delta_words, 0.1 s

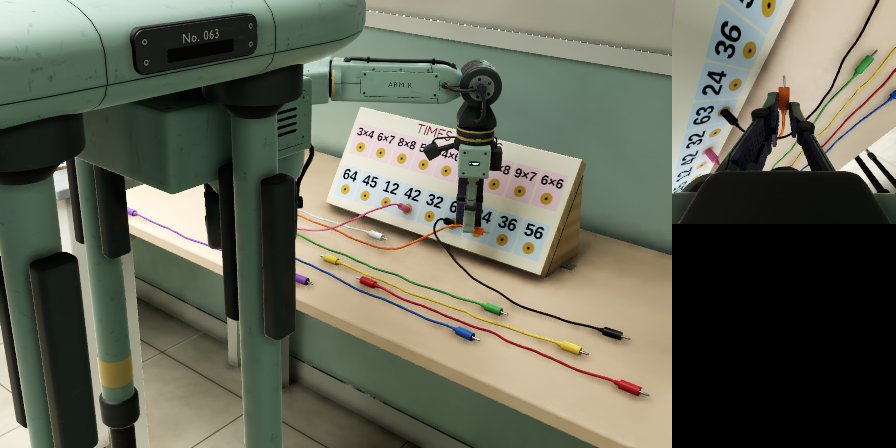R 252 533 1245, 3 100 -1, -14 0 -99, 13. Base. Camera 636, 1 40 92, 100 -3 0

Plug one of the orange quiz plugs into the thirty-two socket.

R left 25 up 10 away 18 ccw 12 tipleft 5 close 13
